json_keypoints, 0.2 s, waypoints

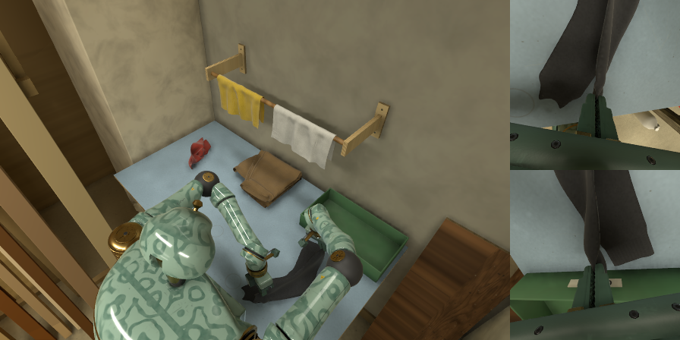R 590 -128 89, 16 -18 -97, 3 98 -18, 3. L 300 -54 86, -5 -20 -98, -34 -92 21, 3. Base. Camera -57 -355 1158, 53 47 -70, 65 -76 -2
{"right": {"points": [570.9, -106.3, 205.0, 589.8, -140.0, 90.7, 590.5, -117.0, 86.5]}, "left": {"points": [306.1, -29.3, 202.9, 296.0, -64.4, 88.0, 303.8, -43.1, 83.2]}, "base": [0.0, 0.0, 0.000]}

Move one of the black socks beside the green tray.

{"right": {"points": [572.9, -88.0, 189.8, 590.9, -124.0, 76.3, 591.6, -102.3, 71.7]}, "left": {"points": [308.2, -10.9, 187.7, 297.1, -49.0, 73.8, 304.8, -27.9, 68.4]}, "base": [0.0, 0.1, 0.000]}
